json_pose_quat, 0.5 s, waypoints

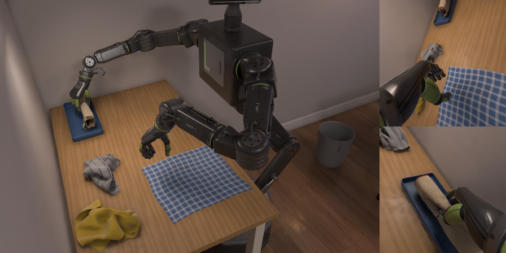R 592 -390 845, -3 7 -100, 87 50 1, 0, tips 19 45 121, 21 69 124, 3 47 126, -12 53 122, -28 54 109. L 400 141 906, -12 13 -98, -71 68 17, 44, tips 15 -17 124, 21 -77 126, 4 -76 125, -13 -77 121, -27 -79 109. Base. Camera 635 978 1672, -31 -73 -60, -91 42 -4
{"right": {"position": [0.592, -0.390, 0.845], "rotation": [0.032, -0.501, -0.865, -0.022], "gripper": 0.000, "thumb": [0.019, 0.045, 0.121], "index": [0.021, 0.069, 0.124], "middle": [0.003, 0.047, 0.126], "ring": [-0.012, 0.053, 0.122], "little": [-0.028, 0.054, 0.109]}, "left": {"position": [0.400, 0.141, 0.906], "rotation": [0.030, 0.389, -0.917, -0.082], "gripper": 0.044, "thumb": [0.015, -0.017, 0.124], "index": [0.021, -0.077, 0.126], "middle": [0.004, -0.076, 0.125], "ring": [-0.013, -0.077, 0.121], "little": [-0.027, -0.079, 0.109]}, "base": [0.000, 0.000, 0.000]}

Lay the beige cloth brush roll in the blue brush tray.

{"right": {"position": [0.603, -0.390, 0.838], "rotation": [0.047, -0.501, -0.864, -0.010], "thumb": [0.018, 0.052, 0.118], "index": [0.021, 0.068, 0.124], "middle": [0.004, 0.041, 0.123], "ring": [-0.012, 0.054, 0.122], "little": [-0.028, 0.055, 0.109]}, "left": {"rotation": [0.031, 0.389, -0.917, -0.082], "middle": [0.004, -0.077, 0.126], "little": [-0.028, -0.079, 0.109]}}
